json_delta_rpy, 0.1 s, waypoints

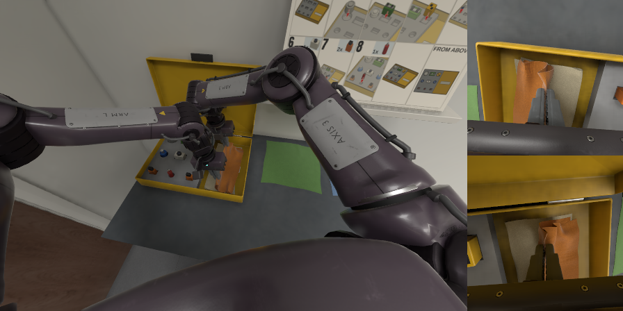R 598 -110 74, -1 -22 -97, -43 -88 21, 2. L 443 -38 73, -8 -19 -98, 42 88 -21, 2. Base. Head -15 52. Camera 129 -20 598, 59 -16 -79, -26 -97 0

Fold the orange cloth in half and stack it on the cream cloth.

{"right": {"position": {"x": 8.9, "y": 18.9, "z": -19.4}, "rotation": {"roll": 0.0, "pitch": -0.2, "yaw": -0.5}, "grip": 0.04}, "left": {"position": {"x": 9.1, "y": 18.7, "z": -19.1}, "rotation": {"roll": 0.1, "pitch": 0.4, "yaw": -0.4}, "grip": 0.05}, "base": {"forward": 0.0, "left": 0.5, "turn_left": 0.0}, "head": {"pan": 1.0, "tilt": -0.1}}
